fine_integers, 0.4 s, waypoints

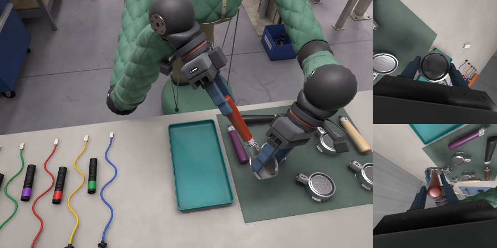R 821 -241 1098, 62 37 -69, -75 52 -40, 42. L 933 -175 986, 21 -51 -84, 16 -83 54, 69. Camera 1113 -421 1506, -55 16 -82, 31 95 -2
82094,-24060,109816,-12405,19744,-295,4161,93280,-17464,98582,25592,2878,2073,6911

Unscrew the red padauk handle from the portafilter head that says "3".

82061,-24015,109818,-12410,19744,-308,0,93249,-17428,98776,25651,2874,2039,5924
